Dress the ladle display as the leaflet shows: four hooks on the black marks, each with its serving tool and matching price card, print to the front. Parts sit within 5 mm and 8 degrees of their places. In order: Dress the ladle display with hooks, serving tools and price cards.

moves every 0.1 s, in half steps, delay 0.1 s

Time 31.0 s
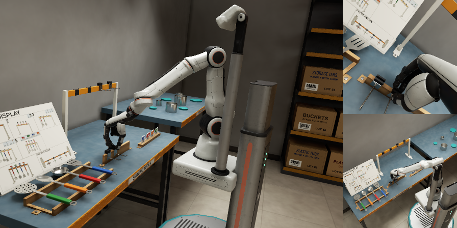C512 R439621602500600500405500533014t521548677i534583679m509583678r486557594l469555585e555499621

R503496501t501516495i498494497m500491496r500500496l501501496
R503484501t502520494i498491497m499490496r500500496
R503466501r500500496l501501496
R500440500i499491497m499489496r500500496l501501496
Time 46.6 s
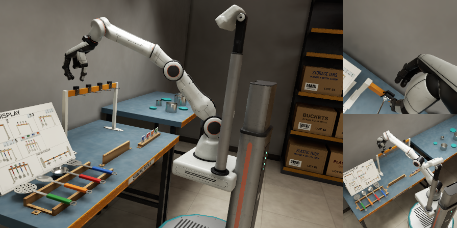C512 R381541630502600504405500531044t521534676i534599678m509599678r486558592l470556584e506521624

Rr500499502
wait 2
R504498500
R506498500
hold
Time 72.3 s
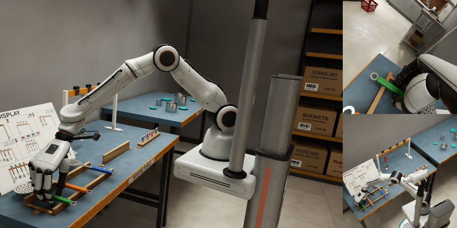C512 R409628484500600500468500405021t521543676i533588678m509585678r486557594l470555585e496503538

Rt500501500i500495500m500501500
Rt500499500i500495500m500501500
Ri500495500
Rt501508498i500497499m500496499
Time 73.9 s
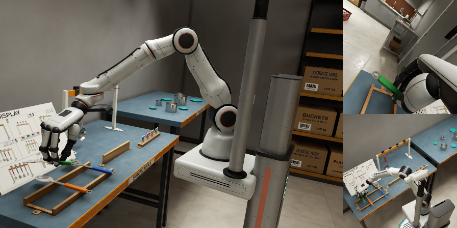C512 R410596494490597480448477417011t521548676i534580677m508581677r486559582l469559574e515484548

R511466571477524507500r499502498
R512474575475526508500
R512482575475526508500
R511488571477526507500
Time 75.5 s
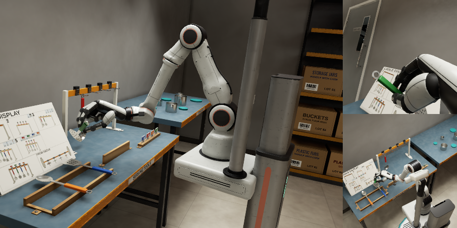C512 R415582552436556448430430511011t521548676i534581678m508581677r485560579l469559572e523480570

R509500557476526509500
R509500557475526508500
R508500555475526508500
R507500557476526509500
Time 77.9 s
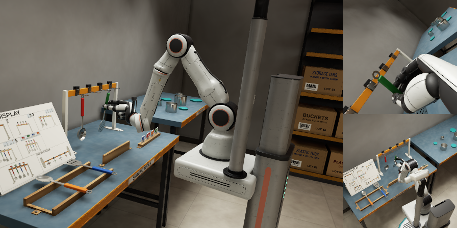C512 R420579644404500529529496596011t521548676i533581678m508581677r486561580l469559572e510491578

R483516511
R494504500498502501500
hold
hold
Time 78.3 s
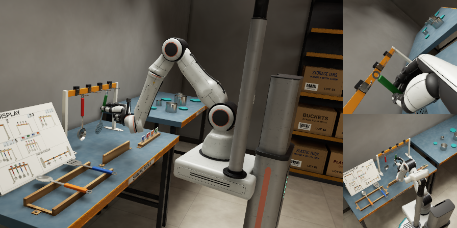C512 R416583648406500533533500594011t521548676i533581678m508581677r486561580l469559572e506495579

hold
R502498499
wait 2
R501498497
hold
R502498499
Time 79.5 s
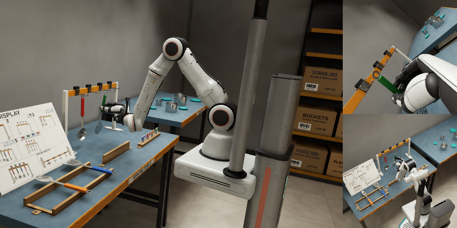C512 R415583648406502533533500594011t521548676i533581678m508581677r486561580l469559572e507494578

R491490504498504490500
R489494504496504489500
R485498506496504489500
R481498505498502488500
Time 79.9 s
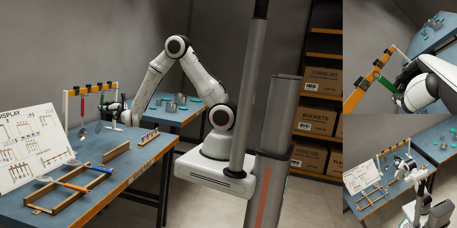C512 R412582649407511536536499593011t521548676i533581678m508581677r486561580l469559572e509492576

R475502508498502490500
R469504510497502493500
R469506510498502494500
R474504510
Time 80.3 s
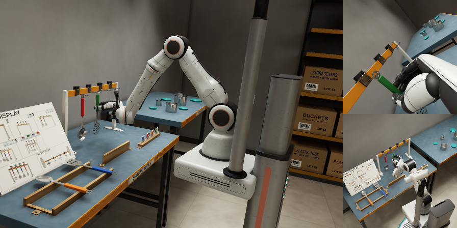C512 R406583651409518537537499593011t521548676i533581678m508581677r486561580l469559572e508492576

R485506506
R495506504
R503504501
hold
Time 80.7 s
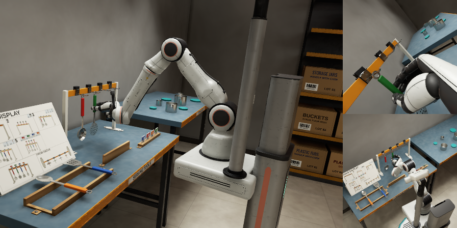C512 R402585653409518537538498593011t521548676i533581678m508581677r486561580l469559572e505495577

hold
R502498499
hold
R502500499t501519494i498489496m500491496
R502502499t499500500i500499500m500499500
Rt500499500i500501500m500501500
Rt500499500i500502500m500502500
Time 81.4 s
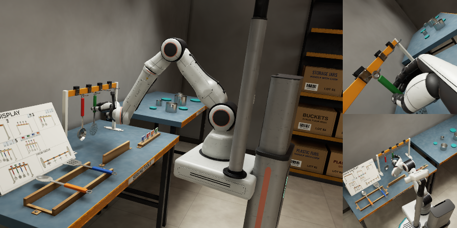C512 R402585653409518537538498593013t521547676i533581678m509581677r486561580l469559572e505495577

Rt500499499i500502499m500502499
Rt500498500i500502500m500503500
Rt500492500i500510500m500509500r500497504l501498504
Rt500491500i500512500m500512500r500496505l500498504
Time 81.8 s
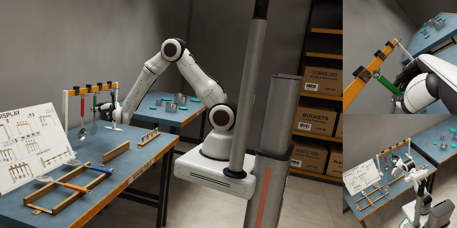C512 R402586653409518537538498593018t522545676i534584678m509584677r486561580l469559572e505495577

R512498498t500494500m500509500r500500507l501498508
R529498491r500499505l501498506
R549498483502498499500l500500504
R568496476504496499500r500500503l500500502
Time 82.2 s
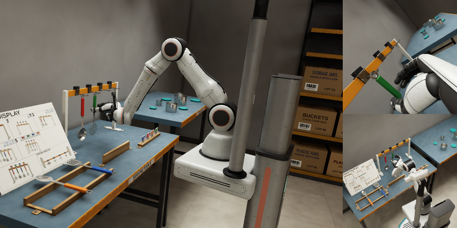C512 R405586652409519537538498593038t521537676i534596678m509596677r486559587l469556580e506494576

R576498470507488497500r500500503l501500503
R570498466515478494500r500500503l501499503
R560498462521474494500r500500503
R548500458523470493500r500500503
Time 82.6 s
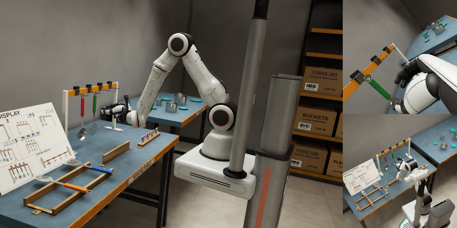C512 R420586645407520530529491595038t521537676i534596678m509596677r486558591l470556583e513489576

R536500454521470494500
R527498453521470494500r500499501
R518498452523470493500
R512498453523470493500
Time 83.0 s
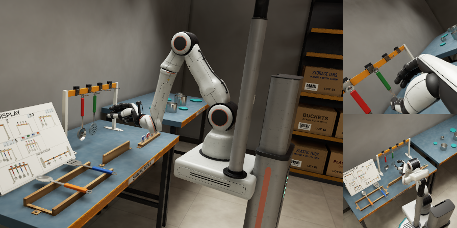C512 R428586634403522514507474596038t521537676i534596678m509596677r486557594l470555584e516488580

R508498454522468491500
R504498455520468492500
R503496458521470494500
R501496459521470494500
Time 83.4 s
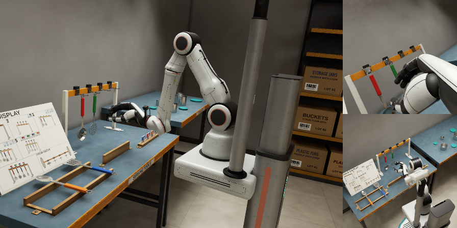C512 R430586623404528496484458589038t521537676i534596678m509596677r486557594l470555584e519487585

R502498461522470491500
R502498461522470491500
R502496461522470491500
R502496461522468491500
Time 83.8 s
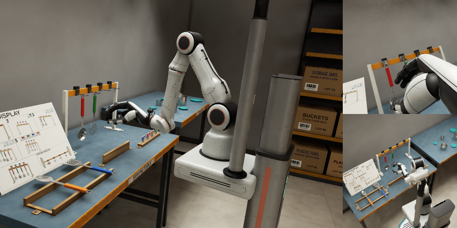C512 R430587613408535481464446576038t521537676i534596678m509596677r486557594l470555584e522487588

R503496463520470492500
R501496463520470492500
R501494463522470491500
R501494463522470491500
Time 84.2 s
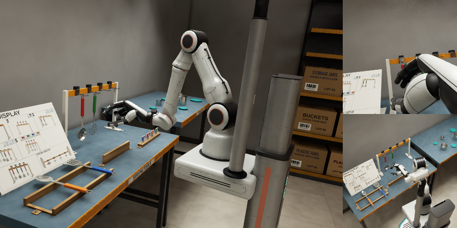C512 R430587604417545468445438555038t521537676i534596678m509596677r486557594l470555584e527484588

R500494461522470491500
R498494462522470491500
R500496461522470491500
R501494463522472491500
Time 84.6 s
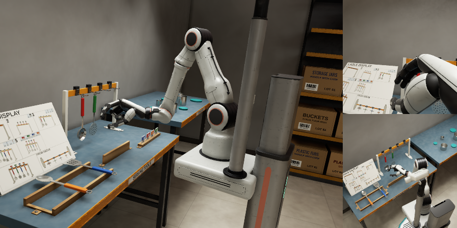C512 R431587595428557459431435530038t521537676i534596678m509596677r486557594l470555584e531482586

R500494461522472491500
R498494462520472492500
R497496460520470492500
R499496460523470493500
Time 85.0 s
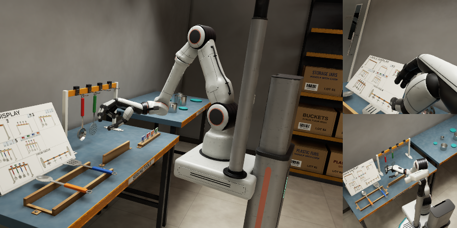C512 R431587586442568456423437504038t521537676i534596678m509596677r486557594l470555584e533479582

R501496459522472491500
R500496457520472492500
R499496458520472492500
R499500458520472492500
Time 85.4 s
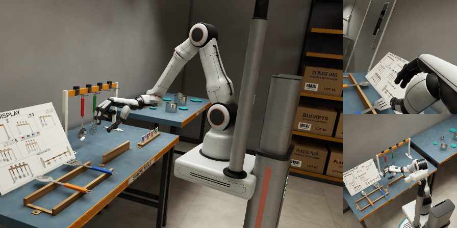C512 R431587577456579457421443476038t521537676i534596678m509596677r486557594l470555584e535477577

R500502455522470491500
R502506454522472491500
R500510455523472493500
R500514455521472494500
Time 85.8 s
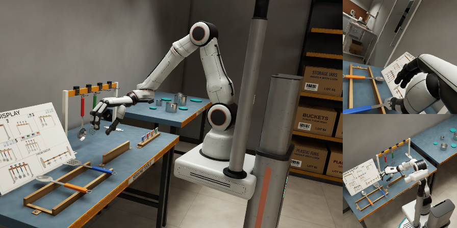C512 R432589568471588464426455450038t521537676i534596678m509596677r486557594l470555584e534476573

R500520455520472492500
R501524459520472492500
R502532461520470492500
R501536463520472492500
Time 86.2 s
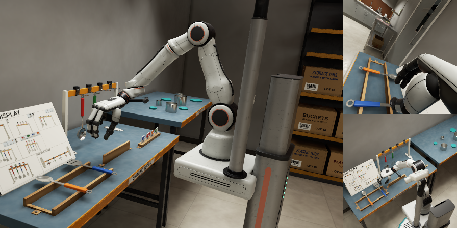C512 R432594558483595474437470429038t521537676i534596678m509596677r486557594l470555584e531477570

R501544465522472491500
R502550471520472492500
R500558478519474493500
R500562483519474495500
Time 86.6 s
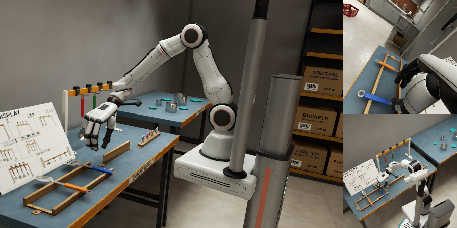C512 R432605551495599488453487413038t521537676i534596678m509596677r486557594l470555584e523480567

R502560489516478496500
R502550495510488498500
R504534499504496500500
hold
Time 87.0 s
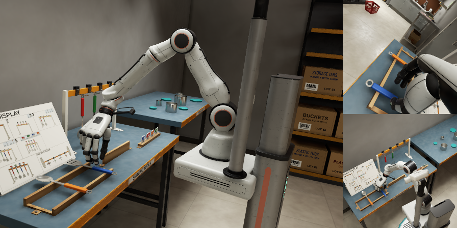C512 R432618549500600499467499406038t521537676i534596678m509596677r486557594l470555584e513486566

R503500501500500500500
hold
hold
R501514504t500504500i500496500m500496500
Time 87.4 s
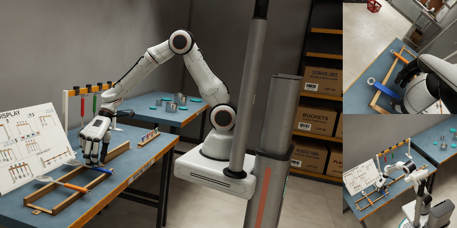C512 R432620549500600500468500405038t521537676i534596678m509596677r486557594l470555584e512487566

R502532506
R501536504m500496500
R503528501t500503500i500496500m500496500
R503514501m500496500
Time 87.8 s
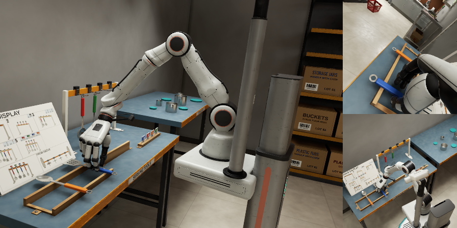C512 R432626550500600500468500405030t522540676i534592678m509592677r486557594l470555584e509489567

Rt500503500i500496500m500496500
Rt500503500i500496500m500496500
R502498499t500503500i500496500m500496500
Rt500503500i500496500m500496500
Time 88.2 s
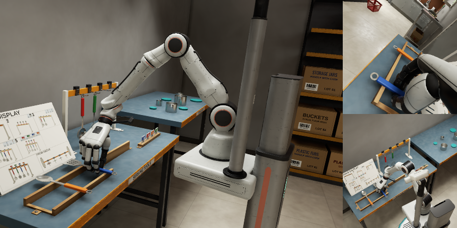C512 R432628550500600500467500405022t522543676i534588678m509587677r486557594l470555584e508490567

Rt500503500i500496500m500496500
Rt499503500i500496500m500496500
Rt499499500i500496500m500501500
Rt500501500i499500500m501500500
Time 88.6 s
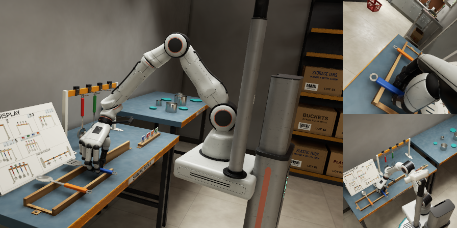C512 R432628550500600500467500405016t522546677i534583678m509583678r486557594l470555584e508490567

R503498501t501516496i499494498m500493497r500501498l501500499
Rt503531489i498488495m499486494r500500496l501501496
R503494501t505539484i497482493m498481491r500500496
R503480501t504537484i496482492r500500496l501501496
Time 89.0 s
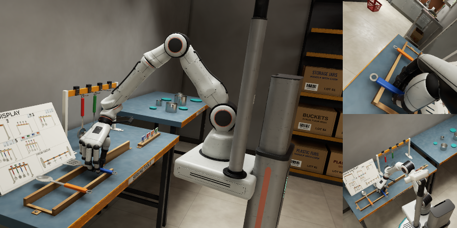C512 R432628550500600500467500405012t522549676i534582678m509582678r486557591l470556582e508490567

R503460501t504537484i496480492m499480490r500500496l501501497
R502434506494506502500r500500496l501501497
R502418510487514505500r500501496l500501497
R503414518481520505500r500501496l500500497
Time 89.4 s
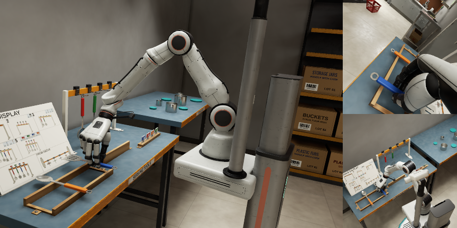C512 R432620550499600498466498406011t522549676i533582678m509582678r486557587l470557578e513486567

R504418526475524508500r500501496l500501497
R505426535473526508500
R505434541473526508500r499501497l500501498
R505444545475528508500
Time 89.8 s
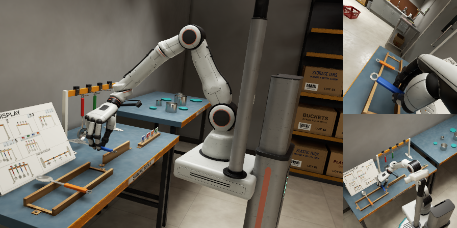C512 R432602555492598482451481415011t522549676i534582678m509582678r486558582l470558574e524480569

R504454550475528508500
R505462552473526508500r500502499l500501499
R506470554473526508500
R504476554476526509500
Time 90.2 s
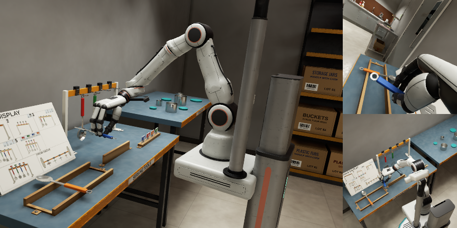C512 R432591564480592467437462432011t522549676i534582678m509582678r486559580l469559573e530478574

R505480556476528509500
R505484556473528508500
R507488555473528508500
R505494552475526508500
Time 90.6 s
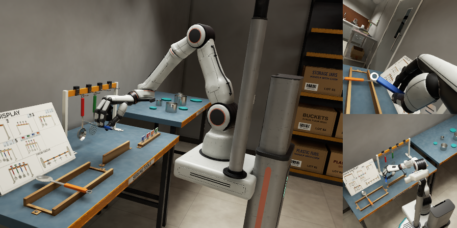C512 R432586577464581454428445459011t522549676i534582678m509582678r486560580l469560572e532479581

R505496552475526508500
R505496552476526509500
R507496551476526509500
R506498549475528508500
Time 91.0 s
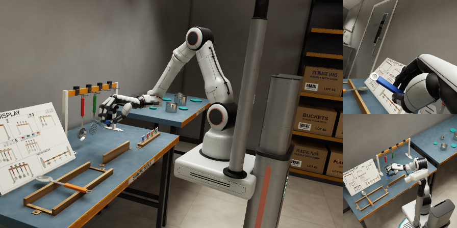C512 R432584589449569448426434485011t522549676i534582678m509582678r486560580l469560572e531482588

R504498550475528508500
R506500547476526509500
R506498547476526509500
R505498545476526509500
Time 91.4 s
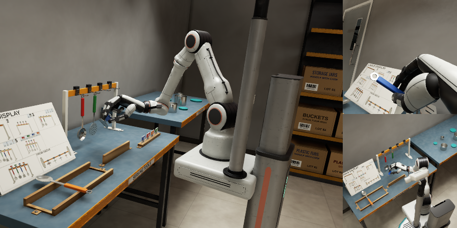C512 R432583599436557448429430510011t522549676i534582678m509582678r486560580l469560572e531485593

R505498545475526508500
R505498545475528508500
R505498545476528509500
R504498543476526509500
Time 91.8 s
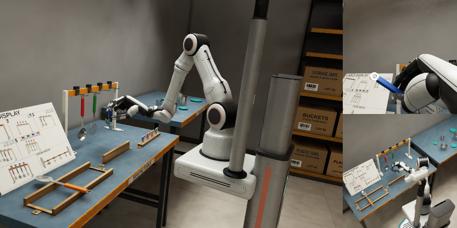C512 R432582610423543453439430537011t522549676i534582678m509582678r486560580l469560572e530488597

R504498543476526509500
R502498544476528509500
R502498544475528508500
R502498544475526508500
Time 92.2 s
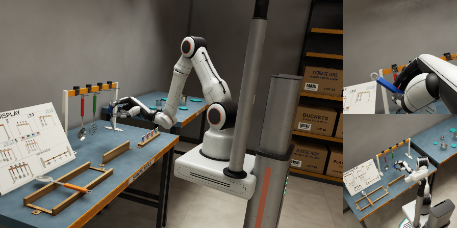C512 R432581621412529463454436561011t522549676i534582678m509582678r486560580l469560572e527491600

R503496546474528510500
R503494546474528510500
R500496545476528509500
R502496549476528509500
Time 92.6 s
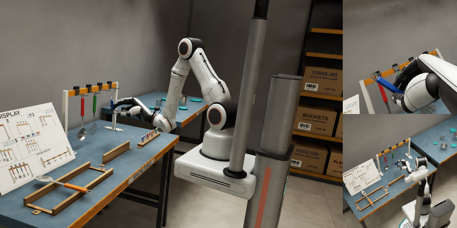C512 R432580632404517477472447580011t522549676i534582678m509582678r486560580l469560572e524493600

R502496549475528508500
R501494551475528508500
R499492552476528509500
R500492556476528509500
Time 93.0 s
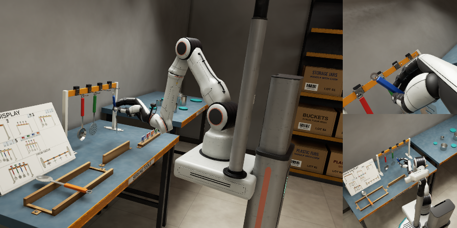C512 R432579644400508495492463593011t522549676i534582678m509582678r486560580l469560572e521493597

R499492558475528508500
R497492563475528508500
R493494565475526508500
R485504566477526507500
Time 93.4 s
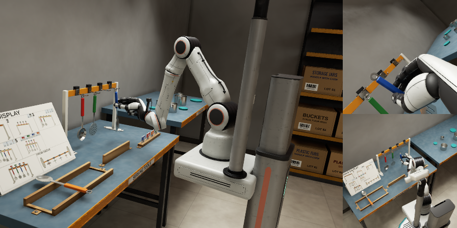C512 R432577659401501514514481597011t522549676i534582678m509582678r486560580l469560572e519492594

R475516561479524506500
R468524545484518504500
R469526525490512502500
R481516507
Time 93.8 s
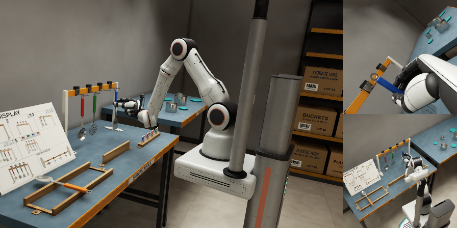C512 R426581674405499531531499595011t522549676i534582678m509582678r486560580l469560572e513496594

hold
hold
hold
R500498500
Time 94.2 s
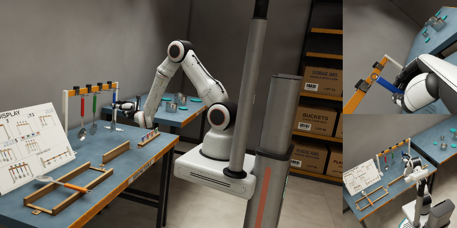C512 R425583674405500532532500595011t522549676i534582678m509582678r486560580l469560572e513497593

hold
hold
R500496500
hold
hold
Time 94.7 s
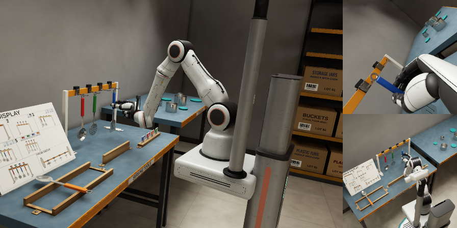C512 R425583674405500532532499595011t522549676i534582678m509582678r486560580l469560572e513497593

hold
R492496501500502500500
R480496504
R471498507501504502500
R469502510
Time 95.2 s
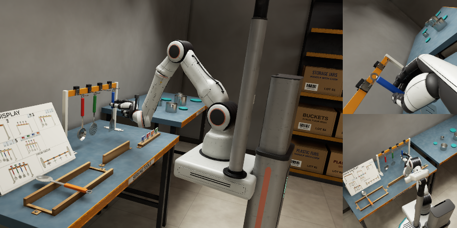C512 R422582675406500533533499594011t522549676i534582678m509582678r486560580l469560572e512497593

R466506511500504500500
R462508513
R468508510500502500500
R480506508
